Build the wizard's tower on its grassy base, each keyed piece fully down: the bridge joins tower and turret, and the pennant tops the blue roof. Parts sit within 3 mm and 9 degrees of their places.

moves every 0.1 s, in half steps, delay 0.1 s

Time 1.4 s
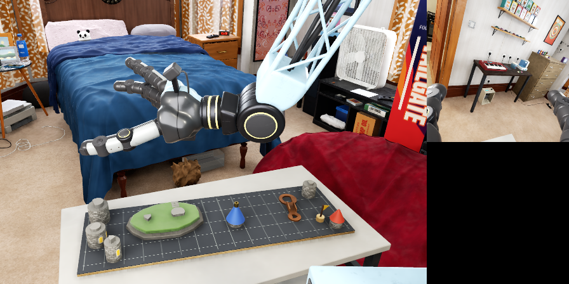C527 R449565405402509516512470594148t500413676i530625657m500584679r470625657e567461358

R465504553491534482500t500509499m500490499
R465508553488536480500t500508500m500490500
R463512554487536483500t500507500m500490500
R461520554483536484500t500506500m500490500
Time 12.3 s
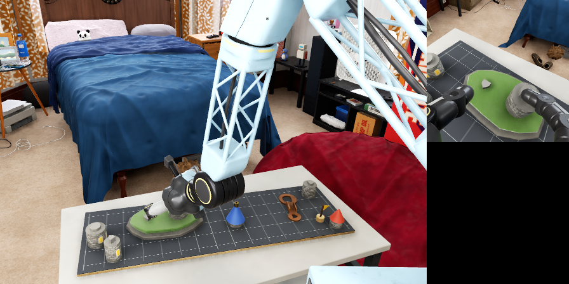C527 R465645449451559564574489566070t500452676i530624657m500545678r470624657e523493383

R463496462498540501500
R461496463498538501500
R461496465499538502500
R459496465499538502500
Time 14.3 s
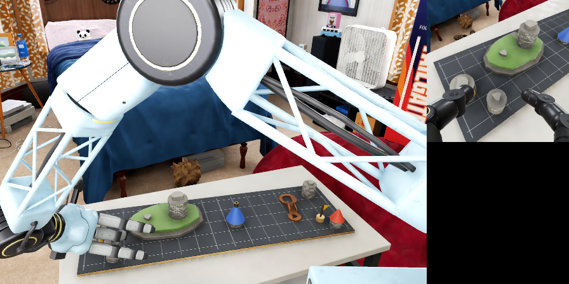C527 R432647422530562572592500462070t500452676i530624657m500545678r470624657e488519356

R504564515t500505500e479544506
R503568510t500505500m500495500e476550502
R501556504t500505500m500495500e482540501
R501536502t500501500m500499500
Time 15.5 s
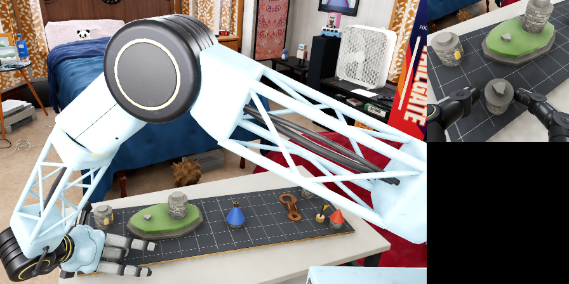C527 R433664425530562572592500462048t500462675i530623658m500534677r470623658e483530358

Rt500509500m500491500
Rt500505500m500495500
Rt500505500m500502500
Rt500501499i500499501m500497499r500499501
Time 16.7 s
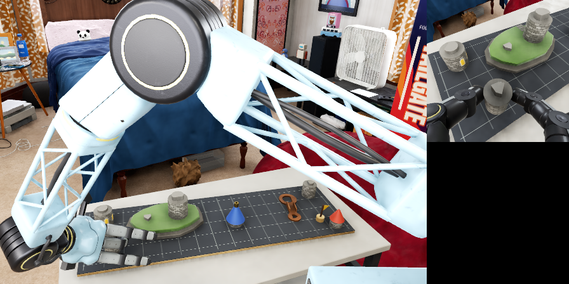C527 R433656425525562574595500468035t500469676i530612667m500527678r470612667e487522357

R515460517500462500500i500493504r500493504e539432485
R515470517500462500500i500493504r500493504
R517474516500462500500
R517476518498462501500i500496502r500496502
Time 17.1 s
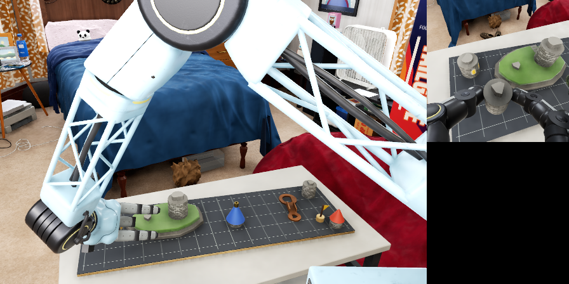C527 R436646429504562578600500495035t500469676i530603673m500528678r470603673e495507355

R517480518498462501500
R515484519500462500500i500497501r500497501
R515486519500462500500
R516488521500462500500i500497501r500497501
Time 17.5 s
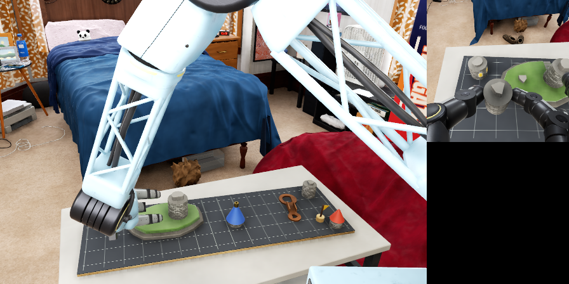C527 R438642433482562576597500523035t500469676i530598675m500528678r470598675e503498356

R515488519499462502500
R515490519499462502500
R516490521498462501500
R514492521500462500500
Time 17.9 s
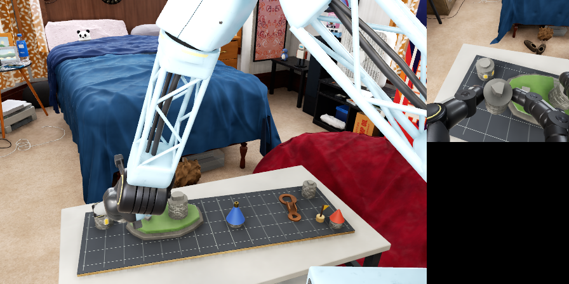C527 R441639436462562569588500548035t500469676i530596676m500528678r470596676e512492364

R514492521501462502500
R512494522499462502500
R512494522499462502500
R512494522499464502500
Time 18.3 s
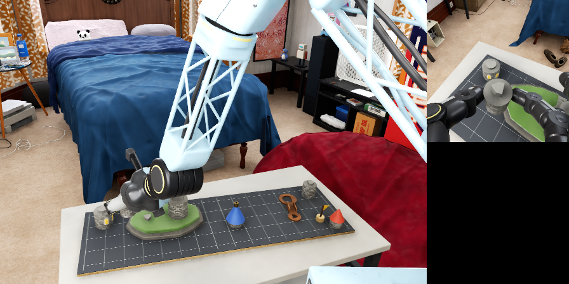C527 R444638440446562556572499570035t500469676i530596676m500528678r470596676e524490378

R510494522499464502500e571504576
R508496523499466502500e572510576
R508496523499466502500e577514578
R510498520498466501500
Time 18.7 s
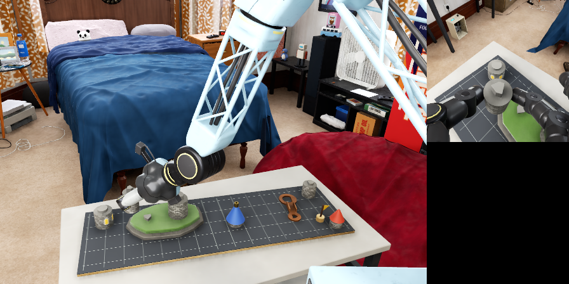C527 R446637443433562541552499585035t500469676i530596676m500528678r470596676e537490392

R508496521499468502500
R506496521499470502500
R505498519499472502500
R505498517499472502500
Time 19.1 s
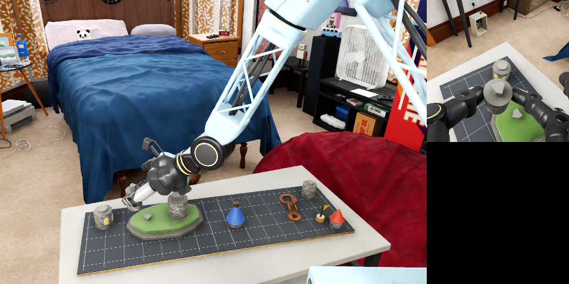C527 R447637446426563525532499595035t500469676i530596676m500528678r470596676e553494407

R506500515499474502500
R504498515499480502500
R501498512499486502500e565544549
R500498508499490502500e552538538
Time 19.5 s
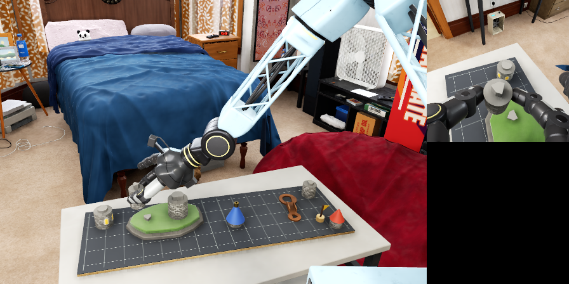C527 R449638449423563512515500599035t500469676i530596676m500528678r470596676e570503420

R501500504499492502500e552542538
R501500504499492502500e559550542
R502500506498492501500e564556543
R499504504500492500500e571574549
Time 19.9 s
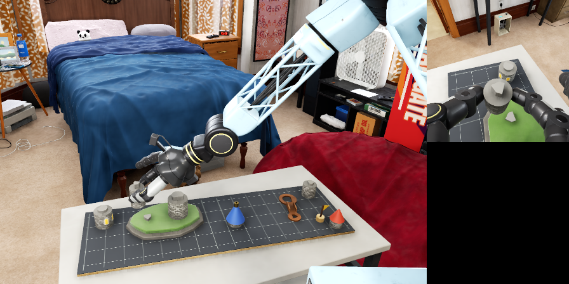C527 R449638450422562506508500600035t500469676i530596676m500528678r470596676e581511428

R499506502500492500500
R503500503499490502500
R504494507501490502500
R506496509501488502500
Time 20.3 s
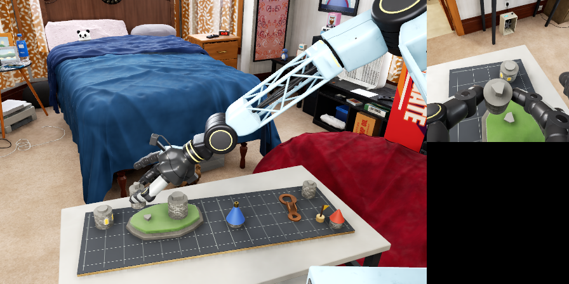C527 R449639451422563502502500600035t500469676i530596676m500528678r470596676e596528438

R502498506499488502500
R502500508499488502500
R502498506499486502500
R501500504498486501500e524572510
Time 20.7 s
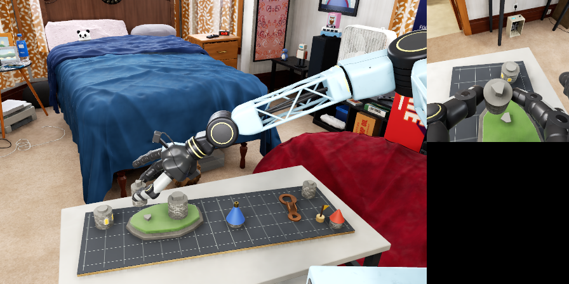C527 R450638453422562496494500600035t500469676i530596676m500528678r470596676e610551444

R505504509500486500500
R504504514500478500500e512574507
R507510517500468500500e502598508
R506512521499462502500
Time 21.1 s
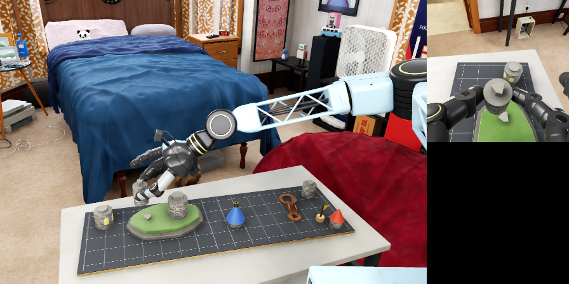C527 R451639454423562486482500598035t500469676i530596676m500528678r470596676e614567446

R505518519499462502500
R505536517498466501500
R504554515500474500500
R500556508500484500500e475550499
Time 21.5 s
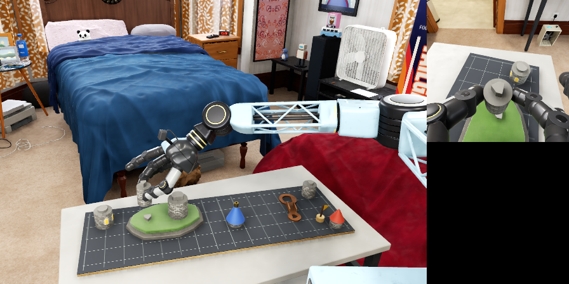C527 R453643458429562466457500590035t500469676i530596676m500528678r470596676e611586447

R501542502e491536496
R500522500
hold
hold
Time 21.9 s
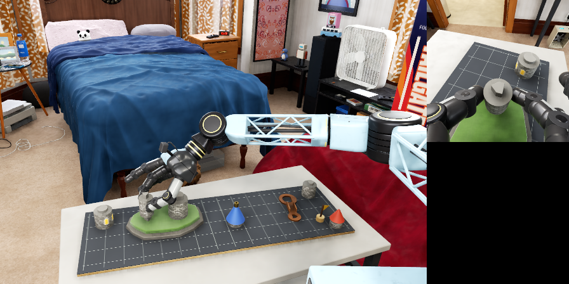C527 R453652459431562461451500587035t500469676i530596676m500528678r470596676e607595446

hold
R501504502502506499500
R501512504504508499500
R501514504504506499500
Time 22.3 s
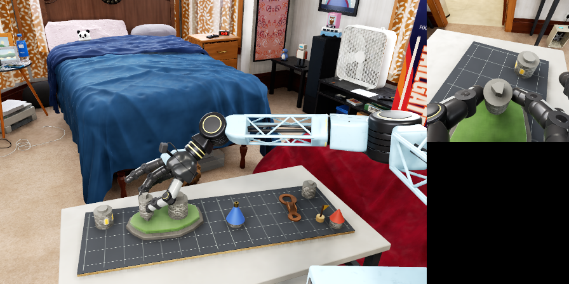C527 R453653460431562463452500588035t500469676i530596676m500528678r470596676e608594446

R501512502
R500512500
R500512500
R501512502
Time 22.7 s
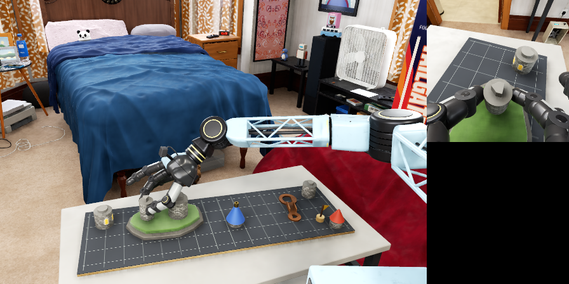C527 R453656460430563465454499589035t500469676i530596676m500528678r470596676e608594446

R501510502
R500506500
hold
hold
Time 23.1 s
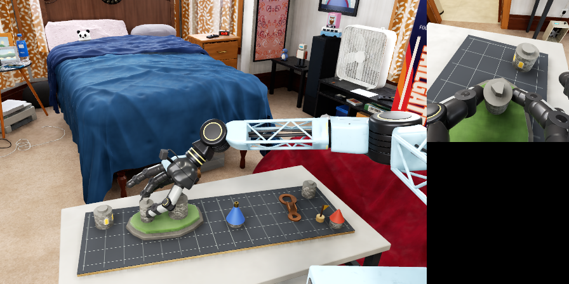C527 R453658460430563465455499589035t500469676i530596676m500528678r470596676e608595446

Rt500503499m500494498
R500500500t500499500m500499500
R500498500m500501500
hold
R499498498t500499500m500501500
R500494500m500501500
R500486500t500495500i500502499m500505500r500502499
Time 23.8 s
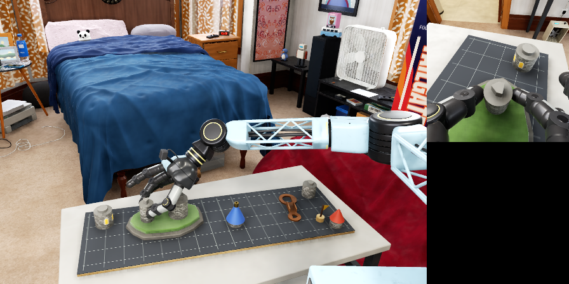C527 R453658460430563465455499589039t500468676i530596676m500530678r470596676e608595446

R504476501501502502500t500493500i500515492m500507500r500515492e512498499
R516460500506508513500i500517491r500517491
R534450501511512524500t500497500i500516490r500516490
R546454502518516528500i500515489r500514489
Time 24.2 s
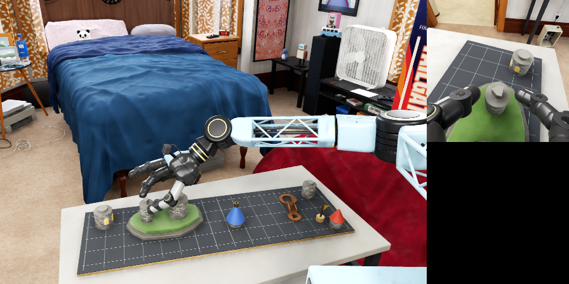C527 R455651460426560470458494591051t500462676i530610668m500536678r470610668e612594446

R549470503522520527500i500512491r500512491
R548480501525522524500i500508493r500509493
R546484502528520519500i500503497e575458479
R534490501522514511500i500503497
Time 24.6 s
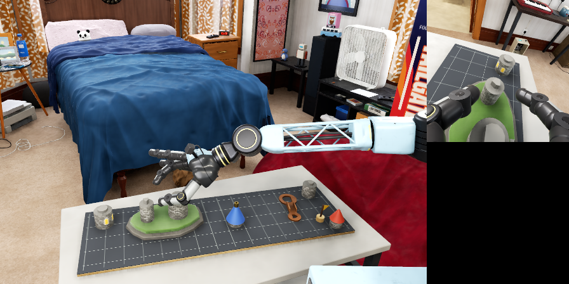C527 R465645461413549491474471592052t500461676i530622660m500537678r470624658e632591441

R518496499512508505500i500503497
R508498500505504503500e506480498
R508498500504502501500i500503497e508486498
R509498502506504500500i500503497e502470501
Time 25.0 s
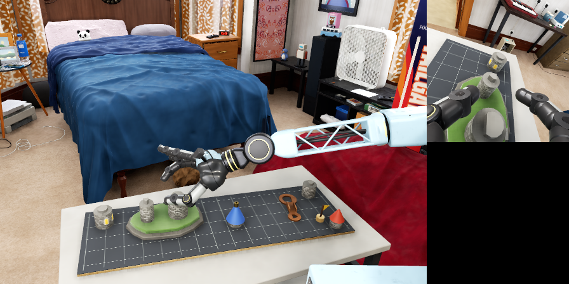C527 R468643462411546500481462590052t500461676i530620661m500537678r470624657e639582439

R509498502506504500500e496456501
R508498500506504500500i500503497e496446501
R508498500504502501500i500503497e490444501
R504500491504500501500i500506494e472418504
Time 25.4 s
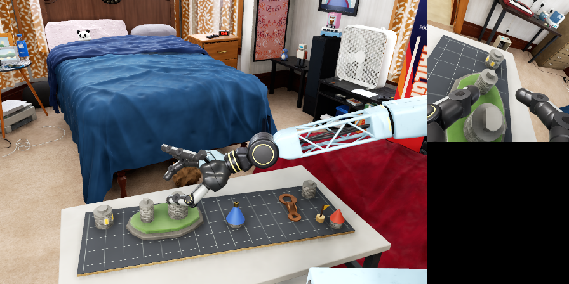C527 R470643462411545505483458589052t500461676i530618663m500537678r470624657e639574439

R503504487504500501500i500507494e457398503
R505498495504502501500e442374499
R514496506506506500500i500505496e438376492
R519494509510508499500i500502498e436380484
